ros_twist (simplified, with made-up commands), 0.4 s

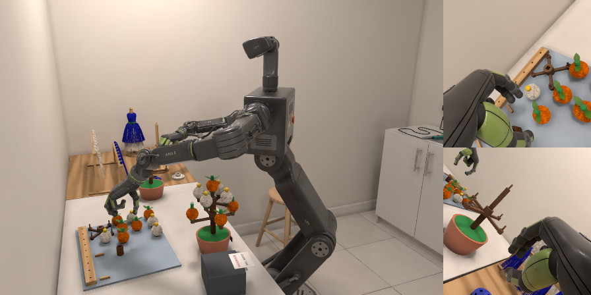R 554 -57 142, 27 56 -78, 18 77 61, 20, tips 15 29 124, 24 64 126, 7 65 125, -10 40 66, -22 39 60. L 419 530 132, 0 -6 -100, -93 -36 3, 52, tips 15 -13 124, 24 -80 125, 6 -80 125, -10 -40 66, -21 -39 59. Base. Camera -263 1544 721, 29 -91 -29, -95 -30 -1

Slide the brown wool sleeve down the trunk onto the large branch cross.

right_twist: {linear: {x: 0.000, y: 0.000, z: 0.000}, angular: {x: 0.00, y: 0.00, z: 0.00}}
right_gripper: {position: 0.020}
right_thumb: {thumb_x: 0.000, thumb_y: 0.000, thumb_z: 0.000}
right_index: {index_x: 0.000, index_y: 0.000, index_z: 0.000}
right_middle: {middle_x: 0.000, middle_y: 0.000, middle_z: 0.000}
right_ring: {ring_x: 0.000, ring_y: 0.000, ring_z: 0.000}
right_little: {little_x: 0.000, little_y: 0.000, little_z: 0.000}
left_twist: {linear: {x: -0.052, y: 0.159, z: -0.077}, angular: {x: 0.12, y: -0.02, z: 0.42}}
left_gripper: {position: 0.052}
left_thumb: {thumb_x: 0.000, thumb_y: 0.000, thumb_z: 0.000}
left_index: {index_x: 0.000, index_y: 0.000, index_z: 0.000}
left_middle: {middle_x: 0.000, middle_y: 0.000, middle_z: 0.000}
left_ring: {ring_x: 0.000, ring_y: 0.000, ring_z: 0.000}
left_little: {little_x: 0.000, little_y: 0.000, little_z: 0.000}
cmd_vel: {linear: {x: 0.000, y: 0.000}, angular: {z: 0.000}}
